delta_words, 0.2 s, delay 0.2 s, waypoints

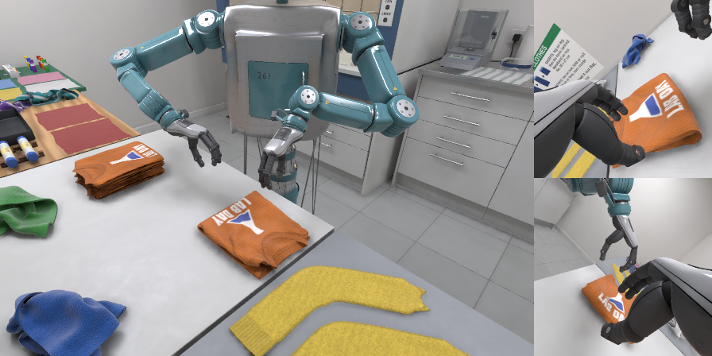R -167 427 757, 35 90 -25, 74 -43 -52, 54, tips 15 12 124, 21 82 125, 4 82 125. L 14 435 673, -8 98 -19, 51 21 84, 55, tips 15 -12 124, 21 -82 125, 4 -82 125. Base. Camera 1364, 0 54 84, 100 0 0

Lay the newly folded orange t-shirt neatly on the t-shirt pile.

R left 26 up 2 near 20 tipnear 1 ccw 1 tipright 2 open 1t500500500i500500500m500500500 L left 13 down 4 away 14 tipnear 2 ccw 8 tipleft 2 close 1t500500500i500499500m500501500 B500501500
